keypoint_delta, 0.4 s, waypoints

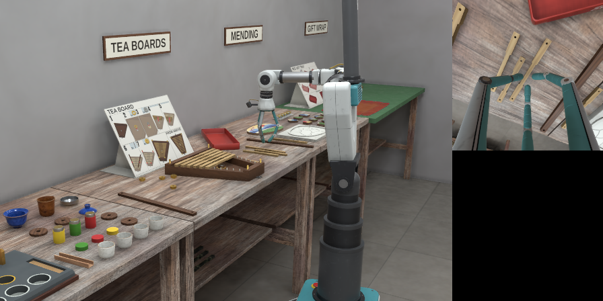R 190 634 2542, 0 100 0, 51 0 86, 23, tips 0 -18 200, 16 9 200, -15 9 200. Base. Camera 687, 0 26 97, 100 -1 0

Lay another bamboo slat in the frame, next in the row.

R501539502498500497504500504i500500500m500500500 B500500500
